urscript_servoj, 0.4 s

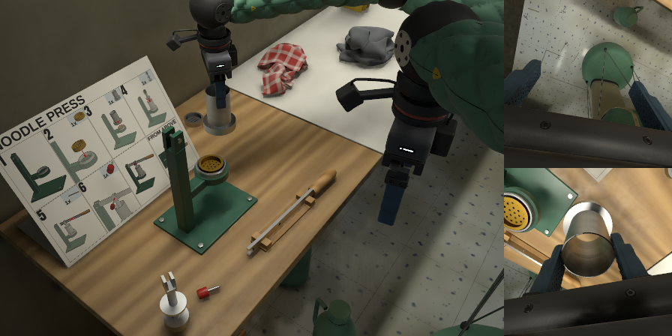R joints 95 19 -86 79 -86 96 -159, 879 32 229, 0 0 -100, 63 -78 0, 55. L joints -3 121 29 137 129 -82 54, 445 312 377, 0 0 -100, 0 -100 0, 110. Torso joints 605. Base. Camera 433 799 821, 31 -66 -68, -91 -42 0
servoj([1.6631, 0.3303, -1.5005, 1.3763, -1.5081, 1.6831, -2.7724]) # right
rq_move(127) # right
servoj([-0.0464, 2.1203, 0.5118, 2.3989, 2.2532, -1.4377, 0.9425]) # left
rq_move(0) # left
set_torso([0.605])
set_base([0.000, 0.000, 0.0000])

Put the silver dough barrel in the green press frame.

servoj([1.6841, 0.2115, -1.4809, 1.3482, -1.4857, 1.7049, -2.7480]) # right
rq_move(148) # right
servoj([-0.0479, 2.1226, 0.5133, 2.3987, 2.2542, -1.4361, 0.9431]) # left
set_base([0.000, 0.000, 0.0001])
